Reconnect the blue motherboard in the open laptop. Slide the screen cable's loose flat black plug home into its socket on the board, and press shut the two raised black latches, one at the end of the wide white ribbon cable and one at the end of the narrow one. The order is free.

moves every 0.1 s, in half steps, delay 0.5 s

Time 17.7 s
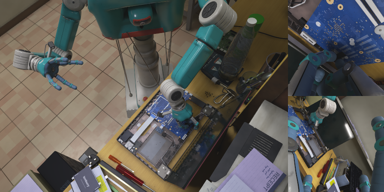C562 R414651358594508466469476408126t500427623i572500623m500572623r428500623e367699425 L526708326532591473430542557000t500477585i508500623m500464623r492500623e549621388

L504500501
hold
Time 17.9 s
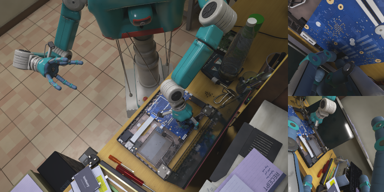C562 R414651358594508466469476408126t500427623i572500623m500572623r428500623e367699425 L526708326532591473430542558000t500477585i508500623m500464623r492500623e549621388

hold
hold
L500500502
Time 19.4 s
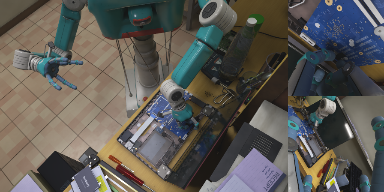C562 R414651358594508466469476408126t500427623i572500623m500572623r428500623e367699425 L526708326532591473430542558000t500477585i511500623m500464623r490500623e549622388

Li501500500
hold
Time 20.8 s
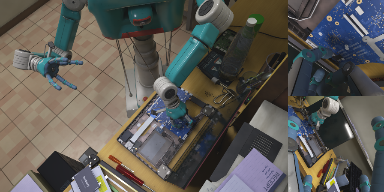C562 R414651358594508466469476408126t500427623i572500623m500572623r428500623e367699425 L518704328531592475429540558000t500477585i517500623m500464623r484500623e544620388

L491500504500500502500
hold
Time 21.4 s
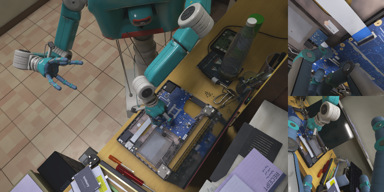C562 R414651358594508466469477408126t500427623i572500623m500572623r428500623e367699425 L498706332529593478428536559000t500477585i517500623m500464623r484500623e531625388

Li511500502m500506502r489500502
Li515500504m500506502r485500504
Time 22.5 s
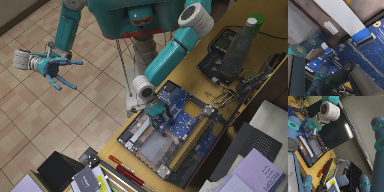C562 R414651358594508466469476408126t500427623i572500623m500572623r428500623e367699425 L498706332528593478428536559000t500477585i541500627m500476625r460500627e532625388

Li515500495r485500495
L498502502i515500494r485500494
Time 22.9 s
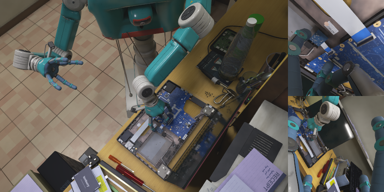C562 R414651358594508466469476408126t500427623i572500623m500572623r428500623e367699425 L498706332528593478428536559000t500477585i557500626m500485624r444500626e532625388

L500506502i514500491r486500491
L500504502i511500492r488500492
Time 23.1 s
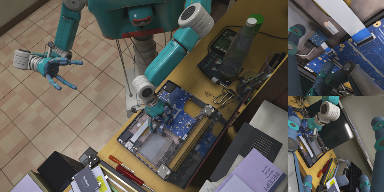C562 R414651358594508466469476408126t500427623i572500623m500572623r428500623e367699425 L498706332528593478428536559000t500477585i567500624m500486623r432500624e532625388

L498504500i508500495
Li505500497r495500496
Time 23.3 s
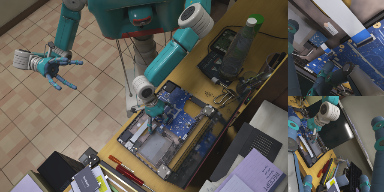C562 R414651358594508466469476408126t500427623i572500623m500572623r428500623e367699425 L498706332528593478428536559000t500477585i574500621m500487623r426500621e531625388

L496500497i504500498
L496498497
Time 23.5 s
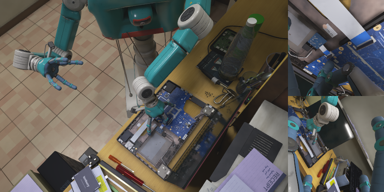C562 R414651358594508466469476408126t500427623i572500623m500572623r428500623e367699425 L498708332528593478428536559000t500477585i584500616m500487623r415500616e531626388

L494498497
L495498495i501500499
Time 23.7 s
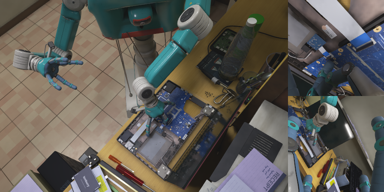C562 R414651358594508466469476408126t500427623i572500623m500572623r428500623e367699425 L498708332528593478428536559000t500477585i591500611m500487623r408500611e531627388

Li502500498
L498498498
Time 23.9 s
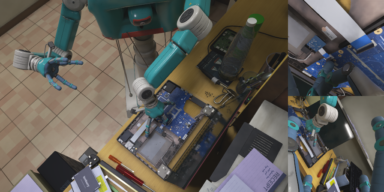C562 R414651358594508466469476408126t500427623i572500623m500572623r428500623e367699425 L498709331528593478428536559000t500477585i595500609m500487623r405500609e531628388

L498498500i503500497
L498502502
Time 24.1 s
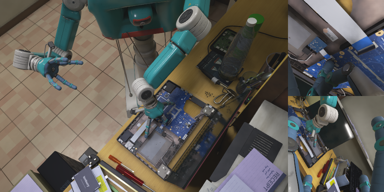C562 R414651358594508466469476408126t500427623i572500623m500572623r428500623e367699425 L497709331528593478428536559000t500477585i597500608m500487623r405500608e530628388

Li502500498
L500502502i501500499
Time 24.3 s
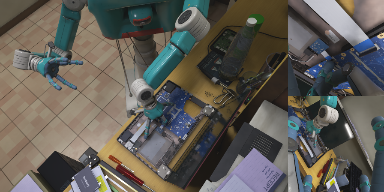C562 R414651358594508466469476408126t500427623i572500623m500572623r428500623e367699425 L497709330528593478428536559000t500477585i597500608m500487623r405500608e529629388

L500504500
L500504500
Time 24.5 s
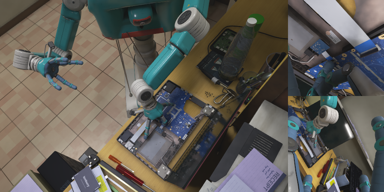C562 R414651358594508466469476408126t500427623i572500623m500572623r428500623e367699425 L497709330528593478428536559000t500477585i597500608m500487623r405500608e529629388

L500506502
L500508502
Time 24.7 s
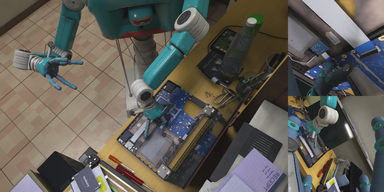C562 R414651358594508466469476408126t500427623i572500623m500572623r428500623e367699425 L496710330528593478428536559000t500477585i599500606m500487623r405500608e529630388

L500498500500500500500
Lm500501501
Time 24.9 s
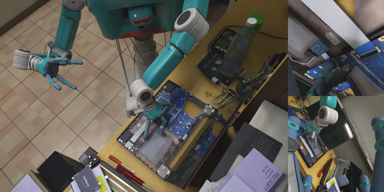C562 R414651358594508466469476408126t500427623i572500623m500572623r428500623e367699425 L496710330528593477428536559000t500477585i599500606m500487623r405500608e528630388

L502498500
Lm500501501
hold
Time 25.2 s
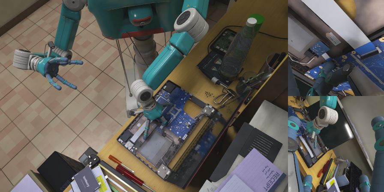C562 R414651358594508466469476408126t500427623i572500623m500572623r428500623e367699425 L496710330528593477428536559000t500477585i599500606m500487623r405500608e528630389

hold
L499492504502500500500
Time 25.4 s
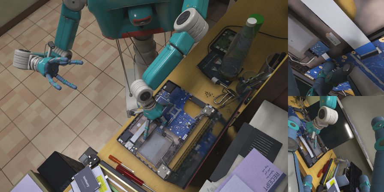C562 R414651358594508466469476408126t500427623i572500623m500572623r428500623e367699425 L496710330528593477428536559000t500477585i599500606m500486623r405500608e528630389

L497484507m500499500
L485476528m500499499
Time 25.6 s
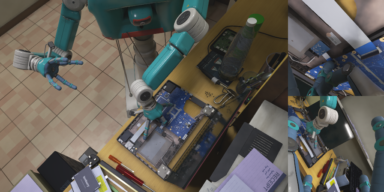C562 R414651358594508466469476408126t500427623i572500623m500572623r428500623e367699425 L496710330528593477428536559000t500477585i599500606m500487624r405500608e528630389

L470478551m500500499
L461492564
L464508562500498502500
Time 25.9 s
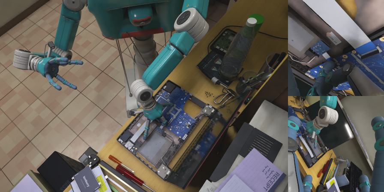C562 R414651358594508466469476408126t500427623i572500623m500572623r428500623e367699425 L496710330528593477428536559000t500477585i599500606m500487624r405500608e528630389

L478508539
L493502513502500500500
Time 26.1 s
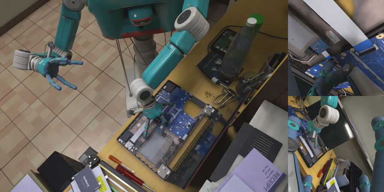C562 R414651358594508466469477408126t500427623i572500623m500572623r428500623e367699425 L496708331528593478428536559000t500477585i599500606m500487624r405500608e528629389

hold
L500498502
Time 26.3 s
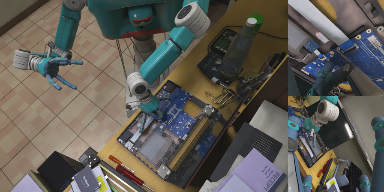C562 R414651358594508466469476408126t500427623i572500623m500572623r428500623e367699425 L493706336528593478428536559000t500477585i599500606m500487623r405500608e529625389

L500498502
L498500502
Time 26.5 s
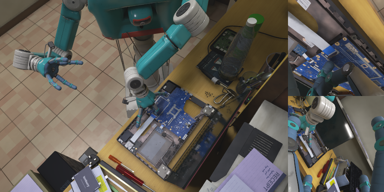C562 R414651358594508466469476408126t500427623i572500623m500572623r428500623e367699425 L488708344528593478427536559000t500477585i599500606m500487623r405500608e527623389

L498504500
L498504498
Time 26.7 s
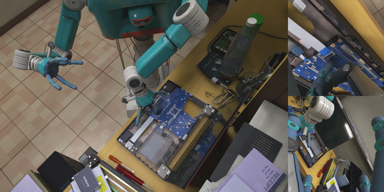C562 R414651358594508466469476408126t500427623i572500623m500572623r428500623e367699425 L488708344528594478427535559000t500477585i599500606m500487623r405500608e527623389

L496502497
L496500497
L496498497
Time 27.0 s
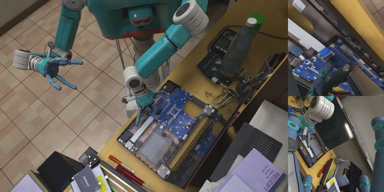C562 R414651358594508466469476408126t500427623i572500623m500572623r428500623e367699425 L488708344528594479427535559000t500477585i599500606m500487623r405500608e527623389

L495496495
L495496495
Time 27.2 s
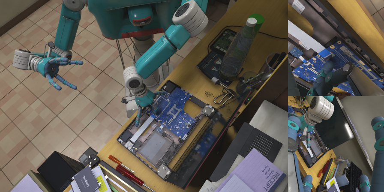C562 R414651358594508466469476408126t500427623i572500623m500572623r428500623e367699425 L488708344528594479427535559000t500477585i599500606m500487623r405500608e527623389

L496498497
L498500500
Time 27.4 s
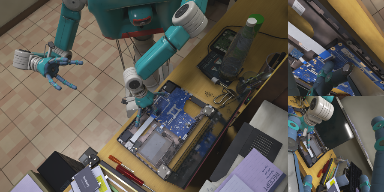C562 R414651358594508466469476408126t500427623i572500623m500572623r428500623e367699425 L487709344528594479427535559000t500477585i599500606m500487623r405500608e526624390

L498500500
L500502500
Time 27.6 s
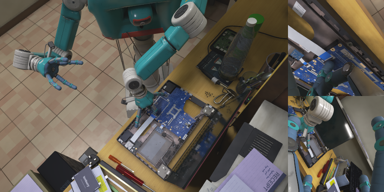C562 R414651358594508466469476408126t500427623i572500623m500572623r428500623e367699425 L487709343528594479427535559000t500477585i599500606m500487623r405500608e526625390

L500504502
L500504502
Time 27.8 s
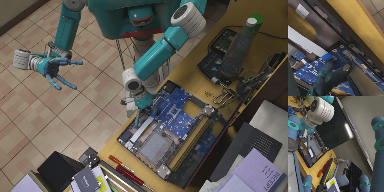C562 R414651358594508466469476408126t500427623i572500623m500572623r428500623e367699425 L486709342528594479427535559000t500477585i599500606m500487623r405500608e525625390

L500506502m500500501
Lm500500501
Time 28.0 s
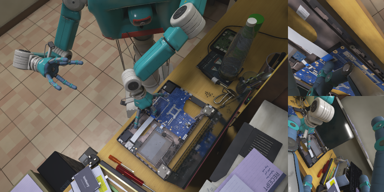C562 R414651358594508466469476408126t500427623i572500623m500572623r428500623e367699425 L486709342528594479427535559000t500477585i599500606m500487623r405500608e525626390

L502508502
L502510502
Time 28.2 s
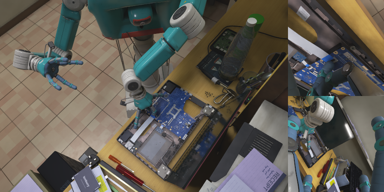C562 R414651358594508466469476408126t500427623i572500623m500572623r428500623e367699425 L486709342528594478427535559000t500477585i599500606m500487623r405500608e525626390

L502512502m500500502
L502512502
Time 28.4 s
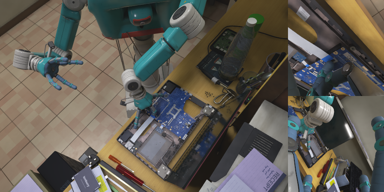C562 R414651358594508466469476408126t500427623i572500623m500572623r428500623e367699425 L486710342528594478427535559000t500477585i599500606m500487623r405500608e524626390

L500498500500500500500
hold
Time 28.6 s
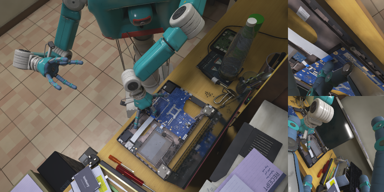C562 R414651358594508466469476408126t500427623i572500623m500572623r428500623e367699425 L486710342528593478427536559000t500477585i599500606m500487623r405500608e524626390

L502500500m500499501
Lm500499499
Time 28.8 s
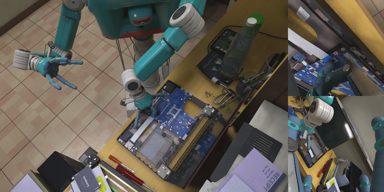C562 R414651358594508466469476408126t500427623i572500623m500572623r428500623e367699425 L486710342528593478427536559000t500477585i599500606m500487623r405500608e524626390

Lm500498499
Lm500496499
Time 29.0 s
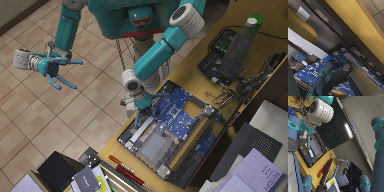C562 R414651358594508466469476408126t500427623i572500623m500572623r428500623e367699425 L486710342528593478427536559000t500477585i599500606m500487623r405500608e524626390

L502488502502500502500t500515520i459500519m500475499r543500517
L500460502t500542536i445500518m500462498r549500516
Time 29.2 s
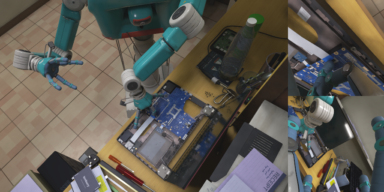C562 R414651358594508466469477408126t500427623i572500623m500572623r428500623e367699425 L486709342528593477428536559000t500477585i599500606m500487624r405500608e524626390

L498432502500500500500t500567534i460500512m500463499r534500510
L497416506t500562520i491500501m500469500r506500501
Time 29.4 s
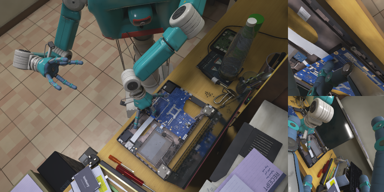C562 R414651358594508466469476408126t500427623i572500623m500572623r428500623e367699425 L486709342528593477428536559000t500477585i599500606m500487624r405500608e524626390

L495414507498500498500t500550506i515500499m500474500r485500499
L490426508493498493500t500534500i519500499m500481500r482500499
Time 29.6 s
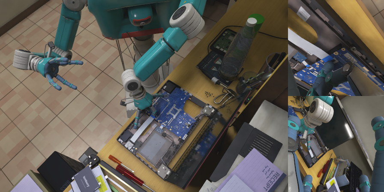C562 R414651358594508466469476408126t500427623i572500623m500572623r428500623e367699425 L486710342528593478427536559000t500477585i599500606m500486623r405500608e524626390

L488442510492498490500t500521499m500488499
L490460510t500512499
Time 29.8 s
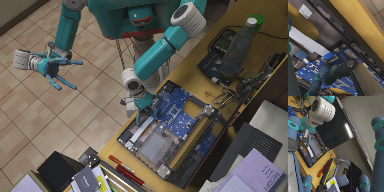C562 R414651358594508466469476408126t500427623i572500623m500572623r428500623e367699425 L486706342527594478427535559009t500491604i570500622m500469623r433500623e525624390

L495476507t500506499i501500500m500498500r499500500
L497488504
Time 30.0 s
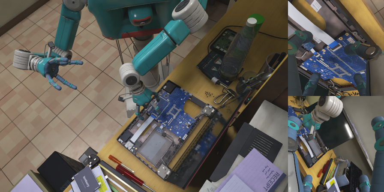C562 R414651358594508466469476408126t500427623i572500623m500572623r428500623e367699425 L486698342528594478427535559075t500536624i554500624m500447623r445500624e527618390

hold
hold
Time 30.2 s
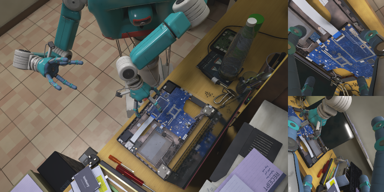C562 R414651358594508466469476408126t500427623i572500623m500572623r428500623e367699425 L485689343530592476428538558114t500560625i567500624m500433623r433500624e526613392

hold
hold
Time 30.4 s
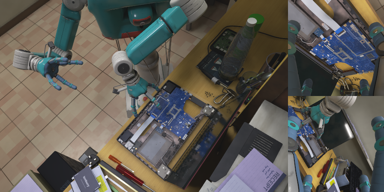C562 R414651358594508466469476408126t500427623i572500623m500572623r428500623e367699425 L484685344532591474429541557126t500570624i573500623m500428623r427500623e525610393

hold
hold
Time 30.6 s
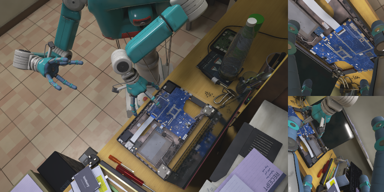C562 R414651358594508466469476408126t500427623i572500623m500572623r428500623e367699425 L484684344532591474429541557126t500573623i573500623m500427623r427500623e524610393

hold
hold
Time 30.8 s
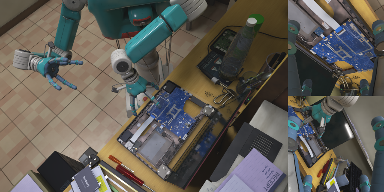C562 R414651358594508466469476408126t500427623i572500623m500572623r428500623e367699425 L483684344532591475429541557126t500573623i573500623m500427623r427500623e524610393

hold
hold
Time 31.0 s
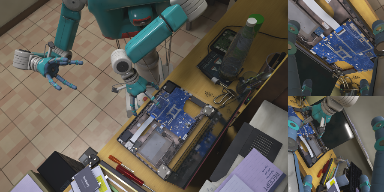C562 R414651358594508466469476408126t500427623i572500623m500572623r428500623e367699425 L483684344532591475429541557126t500573623i573500623m500427623r427500623e524610393

hold
hold
